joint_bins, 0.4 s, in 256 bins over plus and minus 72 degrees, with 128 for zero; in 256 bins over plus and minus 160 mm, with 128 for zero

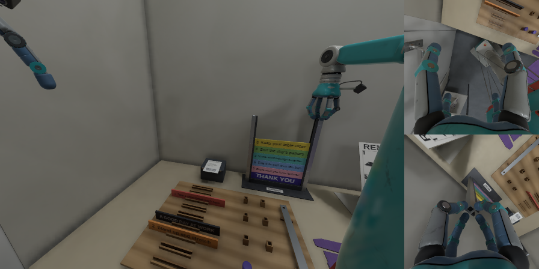R joints -31 88 36 61 88 -96 -66, 192 -793 353, 0 2 -100, 89 46 1, 24, tips 0 -18 122, 15 0 123, 0 20 122, -15 0 123. L joints 100 27 -66 86 -78 99 -9, 418 6 465, 0 0 -100, 0 -100 0, 126, tips 0 73 123, 73 0 123, 0 -73 123, -73 0 123. Torso joints 593. Base. Head -46 17. Camera 141 -67 453, 66 -68 -30, -72 -70 0

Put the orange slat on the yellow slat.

119 124 142 162 128 123 166 76 128 124 129 134 128 128 128 131 129 122 128 128 128 128 128 128 128 128 128 255 128 128 128 128 128 128 128 128 128 128 128 128 130 128 128 128 128 128
